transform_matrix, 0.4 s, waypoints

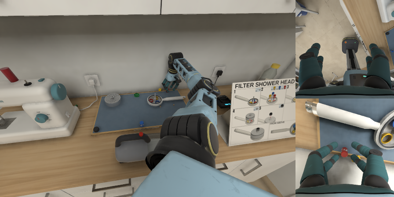R 246 -757 58, 5 -4 -100, 67 74 0, 31, tips 19 -23 131, 19 23 131, -19 23 131, -19 -23 131. L 518 147 431, 0 0 -100, 0 -100 0, 112, tips 19 66 131, 19 -66 131, -19 -66 131, -19 66 131. Base. Head -64 40. Camera 90 -79 532, 34 -69 -64, -90 -44 0
right matrix: -0.743 0.668 0.048 0.246 0.666 0.744 -0.043 -0.757 -0.065 0.000 -0.998 0.058; gripper: 0.031; thumb: 0.019 -0.023 0.131; index: 0.019 0.023 0.131; middle: -0.019 0.023 0.131; ring: -0.019 -0.023 0.131
left matrix: 1.000 0.001 -0.002 0.518 0.001 -1.000 0.001 0.147 -0.002 -0.001 -1.000 0.431; gripper: 0.112; thumb: 0.019 0.066 0.131; index: 0.019 -0.066 0.131; middle: -0.019 -0.066 0.131; ring: -0.019 0.066 0.131
base: 0.000 0.000 0.000
head: -1.117 0.695

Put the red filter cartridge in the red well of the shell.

right matrix: -0.742 0.668 0.066 0.249 0.665 0.744 -0.054 -0.759 -0.085 0.004 -0.996 0.037; gripper: 0.019; thumb: 0.019 -0.017 0.131; index: 0.019 0.018 0.131; middle: -0.019 0.018 0.131; ring: -0.019 -0.018 0.131
left matrix: 1.000 0.000 -0.001 0.518 0.000 -1.000 0.000 0.147 -0.001 0.000 -1.000 0.431
head: -1.115 0.695
